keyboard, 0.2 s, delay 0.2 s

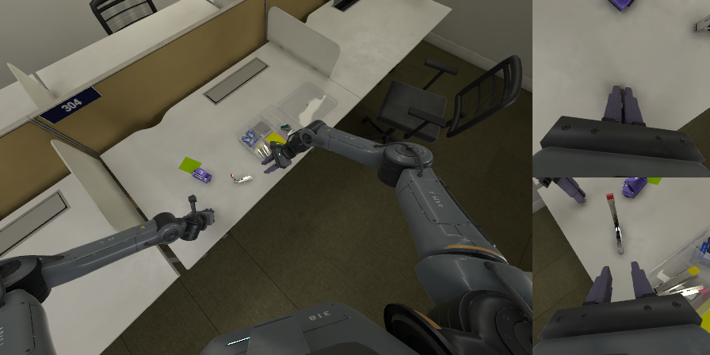R 0 752 344, -68 71 -20, -29 0 96, 36. L -264 815 147, -2 91 42, 100 0 5, 9. Camera 1583, 0 93 36, 100 0 0

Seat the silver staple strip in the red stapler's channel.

L> d7 r10 w6 e5 j2 x2
